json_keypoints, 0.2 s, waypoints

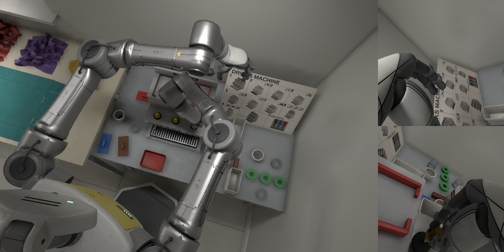R 594 -17 214, -2 0 -100, 5 -100 0, 5, tips 16 37 134, 27 60 136, 7 58 135, -11 46 60. L 715 -93 519, 1 0 -100, -65 76 -1, 67, tips 12 -9 134, 26 -92 136, 7 -93 135, -11 -44 71. Base. Camera 258 -215 1271, 27 19 -94, 56 -83 0
{"right": {"points": [596.4, -16.3, 333.5, 593.6, -4.2, 213.5, 595.0, -29.6, 213.6], "thumb": [16.3, 37.2, 134.3], "index": [26.6, 60.1, 135.9], "middle": [6.7, 57.5, 134.8], "ring": [-10.9, 46.4, 60.1]}, "left": {"points": [714.7, -92.7, 639.3, 687.3, -59.8, 519.0, 743.4, -126.3, 519.5], "thumb": [11.8, -9.1, 133.9], "index": [26.1, -92.1, 135.6], "middle": [7.1, -92.5, 135.3], "ring": [-11.0, -43.8, 71.2]}, "base": [0.0, 0.0, 0.000]}

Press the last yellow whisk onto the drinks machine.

{"right": {"points": [595.9, -15.3, 318.8, 594.6, -6.1, 198.7, 595.4, -26.1, 198.8], "thumb": [16.4, 48.3, 130.7], "index": [24.3, 52.5, 132.8], "middle": [6.4, 53.8, 132.6], "ring": [-10.9, 45.6, 60.7]}, "left": {"points": [714.8, -93.2, 639.2, 687.4, -60.4, 519.0, 743.3, -126.5, 519.4], "thumb": [11.7, -9.4, 133.9], "index": [26.1, -91.9, 135.6], "middle": [7.2, -92.4, 135.3], "ring": [-11.1, -43.8, 71.3]}, "base": [-0.1, 0.0, 0.000]}
